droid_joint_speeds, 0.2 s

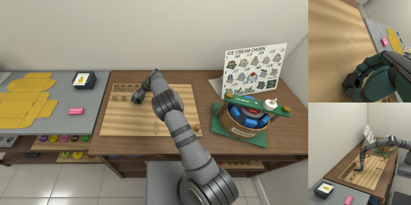R joints -32 62 -28 64 70 69 -130, 544 253 879, 18 7 -98, -35 93 0, 21, tips 13 23 104, 20 57 105, 6 57 105. Torso joints 577. Base. Head 0 52. Camera 15 159 1542, 61 0 -79, 0 -100 0

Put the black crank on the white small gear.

[-0.04, -0.02, -0.07, -0.01, 0.03, 0.05, 0.03, 0.92, 0.000, 0.000, 0.000, 0.000, 0.000, 0.000, 0.000, 0.000, 0.000, 0.004, 0.000, 0.000, 0.00, 0.00, 0.00]
